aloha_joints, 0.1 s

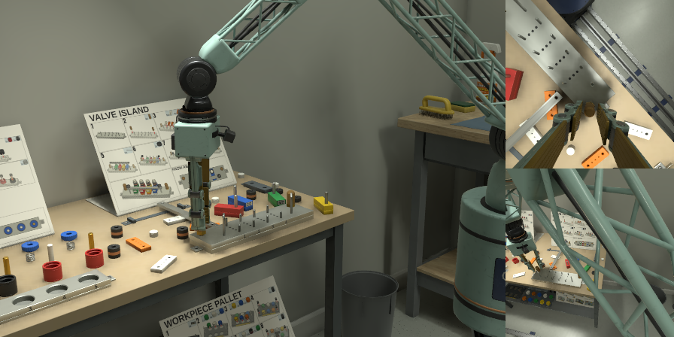R joints 66 40 90 -1 49 -159, 370 -773 70, 0 -1 -100, 100 6 -1, 34. Torso joints 21. Base. Camera 1758 -305 621, -93 -23 -28, -23 97 -2
[1.152, 0.699, 1.573, -0.013, 0.858, -2.773, 0.19, 0.021, 0.000, 0.000, 0.000]

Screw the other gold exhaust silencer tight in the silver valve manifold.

[1.158, 0.704, 1.564, 0.002, 0.873, -2.843, 0.19, 0.021, 0.000, 0.000, 0.000]
